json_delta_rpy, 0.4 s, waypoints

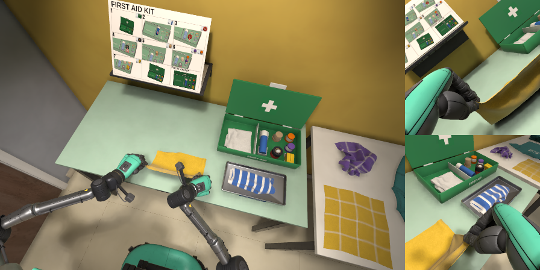R 535 -92 154, 39 26 -88, 44 -89 -7, 0, tips 20 45 124, 16 54 126, 5 41 122, -13 47 122, -28 49 109. L 533 155 154, 41 -16 -90, -87 22 -43, 0, tips 13 -43 124, 19 -52 126, 3 -48 125, -13 -47 122, -27 -49 109. Base. Camera 272 -130 1019, 48 7 -87, 24 -97 5

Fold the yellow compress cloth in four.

{"right": {"position": {"x": -23.6, "y": 0.0, "z": -24.6}, "rotation": {"roll": -0.3, "pitch": 1.9, "yaw": 0.1}, "thumb": {"thumb_x": -2.6, "thumb_y": 23.9, "thumb_z": -11.7}, "index": {"index_x": 3.2, "index_y": -18.7, "index_z": -7.3}, "middle": {"middle_x": -0.3, "middle_y": -0.8, "middle_z": -0.9}, "ring": {"ring_x": 0.0, "ring_y": 0.3, "ring_z": 0.0}, "little": {"little_x": 0.0, "little_y": 0.7, "little_z": 0.0}}, "left": {"position": {"x": -22.9, "y": 0.5, "z": -24.5}, "rotation": {"roll": 0.1, "pitch": 1.8, "yaw": 0.1}, "thumb": {"thumb_x": 5.1, "thumb_y": -26.3, "thumb_z": -11.9}, "index": {"index_x": 0.3, "index_y": 16.7, "index_z": -6.9}, "middle": {"middle_x": 1.6, "middle_y": 7.7, "middle_z": -4.1}, "ring": {"ring_x": 0.0, "ring_y": 0.1, "ring_z": 0.0}, "little": {"little_x": 0.2, "little_y": -0.7, "little_z": -0.1}}, "base": {"forward": -0.1, "left": 0.1, "turn_left": 0.0}}
